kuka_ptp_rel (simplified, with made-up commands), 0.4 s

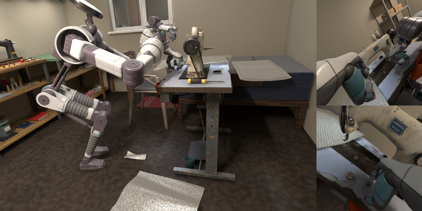R joints 105 40 -63 116 40 -102 76, 769 -122 778, -1 0 -100, 96 -28 -1, 6, tips 25 37 134, 28 70 136, 9 56 79. L joints 86 19 -5 113 57 -98 -8, 781 137 948, 24 -25 -94, -65 68 -34, 14, tips 24 -34 133, 26 -82 135, 8 -55 93. Torso joints 215. Base. Camera 522 -1602 1132, 6 92 -39, 99 -10 -8

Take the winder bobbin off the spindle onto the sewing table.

R: PTP_REL {A1 -0.34, A2 0.00, A3 -0.11, A4 0.00, A5 -0.35, A6 0.22, A7 0.08}
R: GRIP(0.0)
R: SET_thumb({thumb_x -0.4, thumb_y -1.5, thumb_z 0.5})
R: SET_index({index_x -0.6, index_y 1.0, index_z 0.6})
R: SET_middle({middle_x 0.0, middle_y 0.0, middle_z 1.1})
L: GRIP(14.1)
